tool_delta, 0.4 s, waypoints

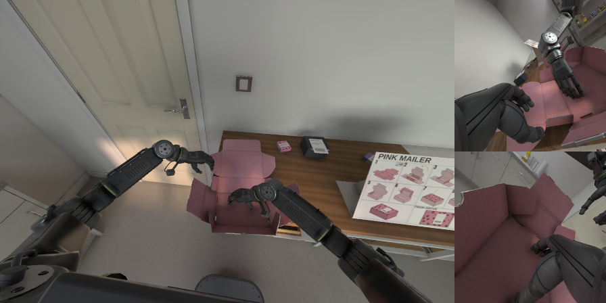R 60 666 294, -3 100 1, -97 -3 25, 81, tips 13 -11 102, 18 89 104, 4 90 105, -11 90 102, -24 88 85. L -94 536 398, 26 96 5, -94 27 -22, 38, tips 13 -14 105, 18 -65 105, 3 -65 105, -11 -66 102, -23 -67 92. Base. Head 7 46. Camera 1539, 0 73 69, 100 0 0

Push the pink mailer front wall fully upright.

R501499508501501500492t498505501i500500500m501492502r500500500 L507490540500500500501t500500500i500500500m500500500r500500500l500500500 B500500500
